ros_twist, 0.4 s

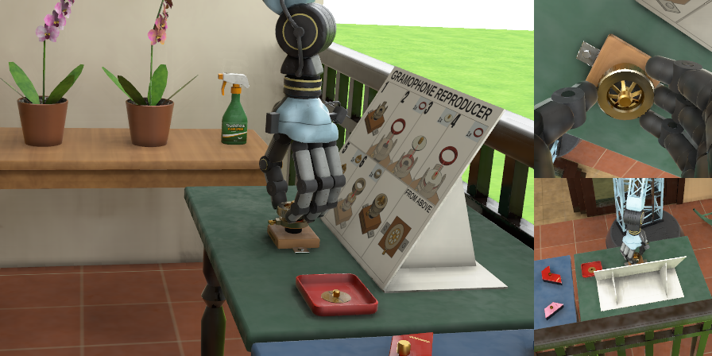R 604 -328 65, 0 0 -100, 24 -97 0, 52, tips 0 -36 176, 30 29 177, 0 39 178, -30 29 177. Camera -1 -1462 453, 42 87 -26, 90 -43 5

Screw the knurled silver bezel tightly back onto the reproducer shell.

twist: {linear: {x: 0.000, y: 0.000, z: 0.000}, angular: {x: -0.02, y: 0.01, z: -2.02}}
gripper: {position: 0.037}
thumb: {thumb_x: 0.000, thumb_y: 0.000, thumb_z: 0.000}
index: {index_x: 0.000, index_y: 0.000, index_z: 0.000}
middle: {middle_x: 0.000, middle_y: 0.000, middle_z: 0.000}
ring: {ring_x: 0.000, ring_y: 0.000, ring_z: 0.000}
